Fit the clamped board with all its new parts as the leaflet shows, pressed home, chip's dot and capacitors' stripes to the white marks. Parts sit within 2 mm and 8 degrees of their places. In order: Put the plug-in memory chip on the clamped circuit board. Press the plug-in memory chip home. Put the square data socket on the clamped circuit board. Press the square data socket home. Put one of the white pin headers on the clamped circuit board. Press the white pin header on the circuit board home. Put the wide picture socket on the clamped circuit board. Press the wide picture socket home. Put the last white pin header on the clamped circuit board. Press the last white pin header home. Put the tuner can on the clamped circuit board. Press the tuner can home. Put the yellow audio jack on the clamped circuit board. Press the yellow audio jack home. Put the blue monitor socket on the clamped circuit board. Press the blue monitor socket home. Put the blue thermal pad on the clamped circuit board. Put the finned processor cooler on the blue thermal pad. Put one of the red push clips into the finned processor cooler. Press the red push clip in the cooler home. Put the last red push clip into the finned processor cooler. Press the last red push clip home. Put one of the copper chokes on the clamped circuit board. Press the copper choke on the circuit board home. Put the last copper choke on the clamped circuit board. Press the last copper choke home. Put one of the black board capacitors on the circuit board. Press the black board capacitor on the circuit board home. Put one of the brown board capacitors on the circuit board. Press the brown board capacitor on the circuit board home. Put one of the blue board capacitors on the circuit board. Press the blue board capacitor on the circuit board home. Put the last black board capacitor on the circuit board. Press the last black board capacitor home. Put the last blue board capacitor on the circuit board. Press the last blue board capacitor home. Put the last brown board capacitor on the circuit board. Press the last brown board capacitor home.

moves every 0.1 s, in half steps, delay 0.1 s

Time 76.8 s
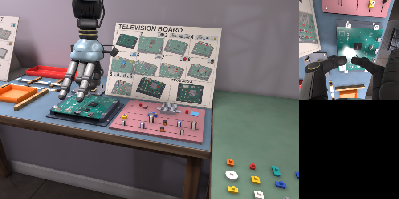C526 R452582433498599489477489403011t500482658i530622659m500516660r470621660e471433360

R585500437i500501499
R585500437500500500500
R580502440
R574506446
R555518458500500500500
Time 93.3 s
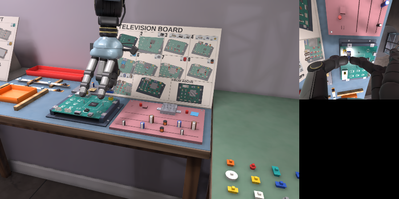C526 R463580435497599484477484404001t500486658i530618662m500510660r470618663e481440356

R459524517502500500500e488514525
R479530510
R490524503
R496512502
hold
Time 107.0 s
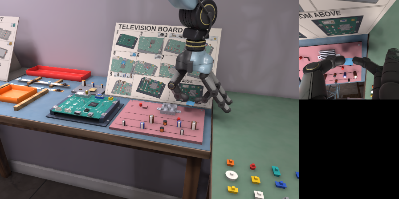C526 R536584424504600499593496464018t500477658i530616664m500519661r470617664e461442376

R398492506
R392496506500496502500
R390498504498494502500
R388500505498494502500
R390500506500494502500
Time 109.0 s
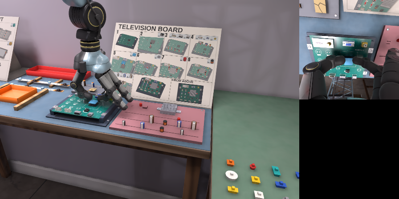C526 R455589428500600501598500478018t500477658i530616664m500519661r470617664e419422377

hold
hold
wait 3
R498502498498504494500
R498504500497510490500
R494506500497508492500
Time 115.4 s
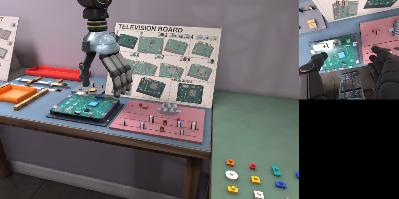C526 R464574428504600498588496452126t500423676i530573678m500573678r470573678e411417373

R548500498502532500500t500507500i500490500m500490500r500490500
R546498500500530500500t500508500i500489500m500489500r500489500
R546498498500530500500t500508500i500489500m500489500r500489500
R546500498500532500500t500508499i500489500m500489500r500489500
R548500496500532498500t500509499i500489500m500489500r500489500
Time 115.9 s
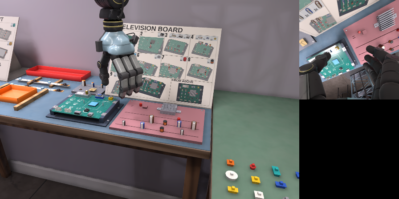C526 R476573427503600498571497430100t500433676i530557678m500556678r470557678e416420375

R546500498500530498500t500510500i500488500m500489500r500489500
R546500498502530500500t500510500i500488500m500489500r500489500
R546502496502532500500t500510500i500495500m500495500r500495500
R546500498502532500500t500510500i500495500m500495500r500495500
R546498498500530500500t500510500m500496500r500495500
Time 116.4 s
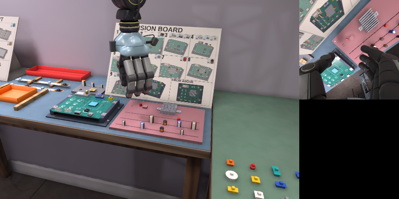C526 R488574427502600498549497413073t500446676i530542678m500543678r470544678e420424378

R546500498500530500500t500511500r500496500
R548500498500530500500t500507500i500496500m500496500r500496500
R546500498500532500500t500501500i500499500m500499500r500499500
R546500498500532500500t500501500
R546500498502532500500t500502500m500501500
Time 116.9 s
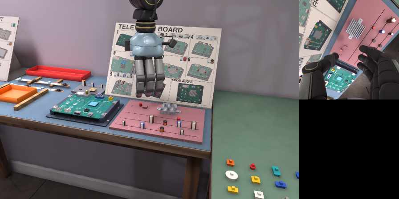C526 R500574426501600498523497403059t500456676i530538678m500538678r470539678e424429382

R546500498502530500500t500503500
R546502496500530500500
R546504498500530500500
R544508499500530500500
R542514499502528500500
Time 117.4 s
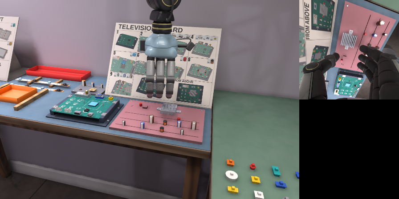C526 R511574426500600498496498400057t500458676i530539678m500539678r470539678e429434385

R538522499502526498500
R530532498500520498500
R520538498500516500500
R512538499
R508534497502504500500
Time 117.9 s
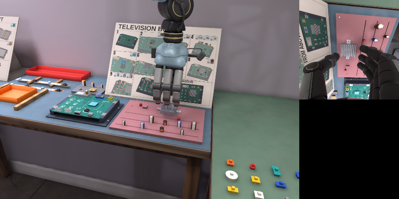C526 R519581426500600498477498403057t500459676i530539678m500539678r470539678e435442389

R502520500
hold
hold
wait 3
R500500498
hold
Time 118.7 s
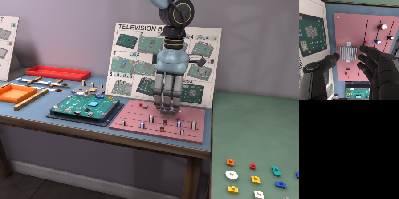C526 R520585426500600499476499403057t500459676i530539678m500539678r470539678e437445390

hold
hold
R498506502
R498512502
R498516502
R500516500
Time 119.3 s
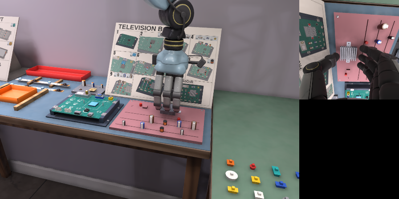C526 R519586426500600499476499403057t500459676i530539678m500539678r470539678e437446390

R500516500
R500516500
R498512500
R498508500
hold
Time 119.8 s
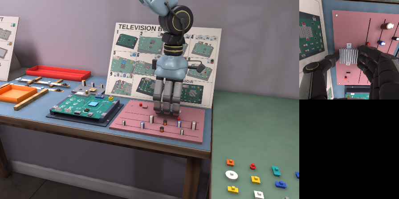C526 R519590426500600499476499403057t500459676i530539678m500539678r470539678e438448391

hold
Rt500502500i500498500m500498500r500498500
Rt500505500i500495500m500495500r500495500
Rr500495500
Rt500501500i500495500m500499500r500495500
Rt500503500i500499500m500499500r500499500
Rt500508498i500498499m500497499r500497499
Rt500513497i500496499m500494499r500495499
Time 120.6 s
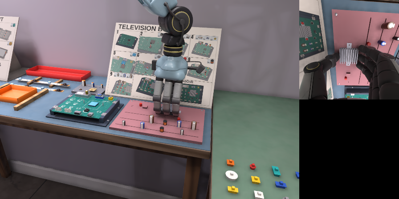C526 R519590426500600499476499403053t500460676i530535678m500536678r470535678e438448391

Rt500513497i500495499
Ri500494499m500493499r500494499
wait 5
R500496500
R500492500
R500486500
R500482500
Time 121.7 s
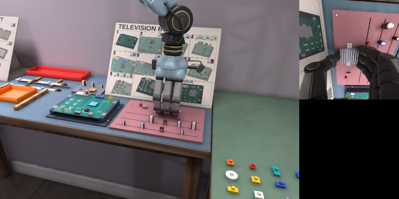C526 R519589426500600499476499403051t500462676i530535678m500536678r470535678e438448391

R496470500
R488462499
R468460498
R446468498
R418480500498500500500
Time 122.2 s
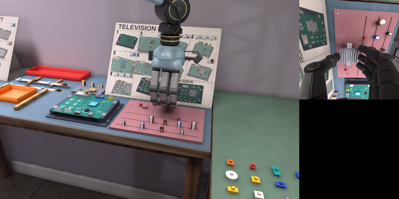C526 R515582426500600499476499403051t500462676i530535678m500536678r470535678e434442389

R398490500
R384498499
R381500497
R379498497
R382498499
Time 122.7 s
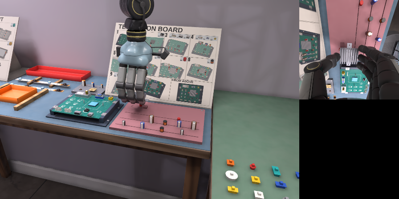C526 R488580425500600499476499403051t500462676i530535678m500536678r470535678e417432386

R382498499
R386500499
R398500498498500500500
R418502498
R446508500
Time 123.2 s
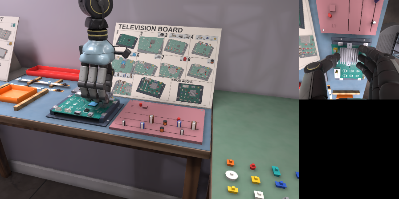C526 R460580425500600498476498403051t500462676i530535678m500536678r470535678e398426382

R470512500498500502500
R488510499
hold
hold
hold
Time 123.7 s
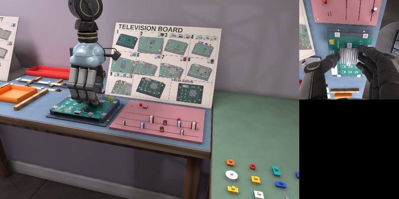C526 R454582425500600497476497403051t500462676i530535678m500536678r470535678e393426382

hold
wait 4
R500502502
R498504504
R498506502
R498504500
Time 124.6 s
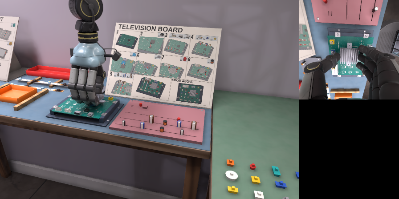C526 R454582426499600497476497403051t500462676i530535678m500536678r470535678e394426382

R500504500
R500506500
R500508500
R500508500
R500508500
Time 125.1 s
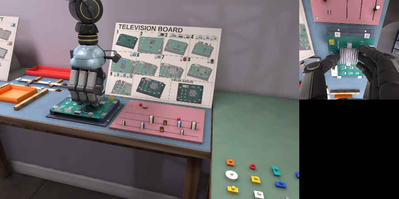C526 R454584426500600497476497403051t500462676i530535678m500536678r470535678e394427383

R500506500
hold
R500500500
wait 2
Rt500506499i500497499m500496499r500497499
Rt500499500i500499500m500499500r500499500
Ri500501500m500501500r500501500
hold
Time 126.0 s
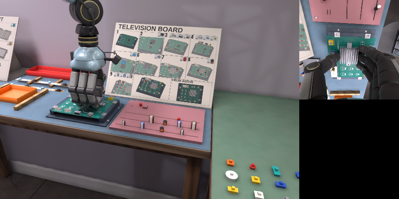C526 R454585426499600497476497403053t500461676i530536678m500537678r470536678e394428384

R500500500t500499500i500501500m500501500r500501500
Ri500501500m500501500r500501500
Rt500498500i500501500m500501500r500501500
R500498500
R500492500t500498500
R500486500
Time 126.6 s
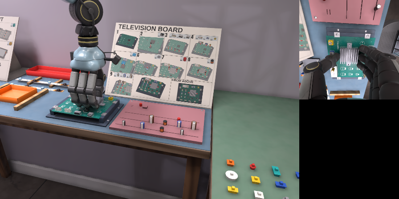C526 R454585426500600497476497403055t500460676i530537678m500538678r470538678e394428383

R500480500t500498500
R500474500t500500501i500501500r500501500
R500470500t500501500
R500470500t500501500
R500478500
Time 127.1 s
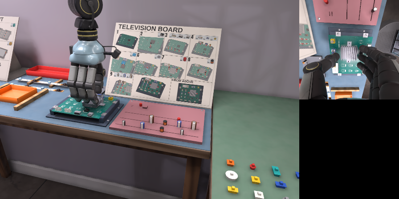C526 R454580426500600497476497403056t500459676i530538678m500539678r470538678e393425381

R500488500500498500500
R502494500
hold
hold
R500500500
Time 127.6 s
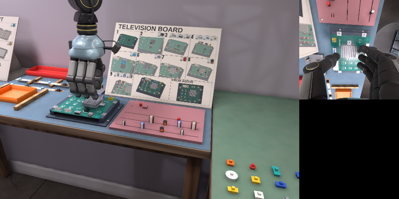C526 R454576426500600497477497403056t500459676i530538678m500539678r470538678e392423379

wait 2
Rt500497501i500505501m500503501r500505501
Rt500485504i500520502m500515503r500520502
Rt500466505i500552498m500533504r500552498
Rt500455500i500570485m500542500r500567486
Rt500466497i500561477m500535496r500560478
Ri500529485r500531484
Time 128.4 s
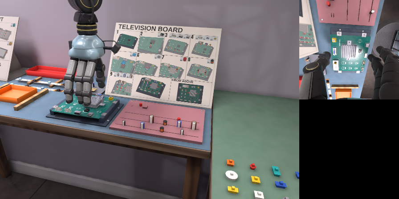C526 R454576426500600497477497403131t500423680i530601673m500577682r470599673e392423379

Rt500488496i500513491r500516488
Ri500507494m500503499r500507494
Rt500496498
R502494500t500503500m500497500
R506482502t500507500m500493500
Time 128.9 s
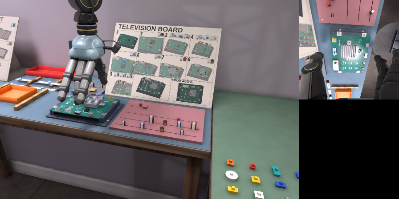C526 R454576426500600497477497403152t500408676i530624657m500590678r470624657e392423379

R512474503t500509500m500490500
R518474503t500510499m500490499
R524480504t500509499m500490499
R529486506t500508500m500490500
R533490508t500507500m500490500
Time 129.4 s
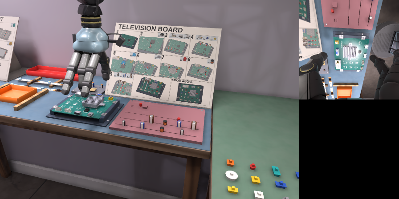C526 R458571426500600498477498403128t500422676i530624657m500574678r470625657e393421377

R533494506498500500500t500506500m500490500
R533496506t500507500m500489500
R533496508t500508499m500489500
R533498506t500508499m500489500
R535498505t500508500m500489500
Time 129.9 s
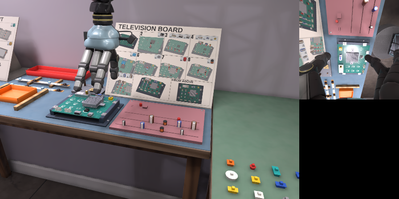C526 R466569428499600497477497403102t500432676i530624657m500557678r470625657e397423379

R535500505500502500500t500508500m500489497
R533500508t500509500m500489492
R533500508t500510500m500489488
R533500506t500510500m500490486
R535502505t500509499m500490490
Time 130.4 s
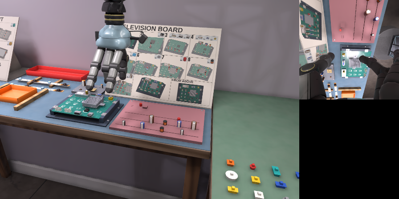C526 R475569430499600496476496403071t500444676i530624657m500538668r470625657e402426382

R535504505t500510494m500490495
R533508506498500500500t500510489m500490499
R531510506t500511485m500490500
R531510506t500510487m500490499
R531514506t500509492m500494499
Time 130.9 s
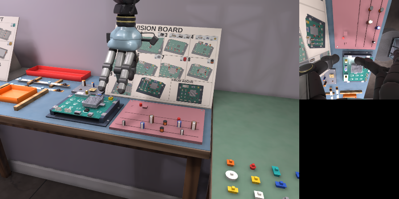C526 R483571431499600495476495403038t500462663i530624657m500523661r470625657e408429385

R529516506t500507497m500495500
R527520506t500506500m500496500
R524522504t500505501
R522524502t500507501m500498500
R520526502t500509500
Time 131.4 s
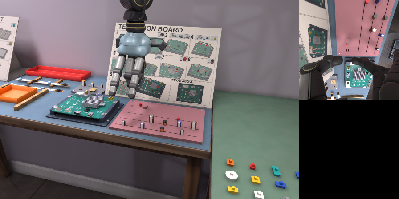C526 R490576432499600495477495403021t500472658i530624657m500516660r470625657e413434388

R516528505500500500500t500506500
R512532503t500505500
R510532501t500504500
R508532499t500500499m500499499
R506532500t500502498i500498502m500495498r500498502
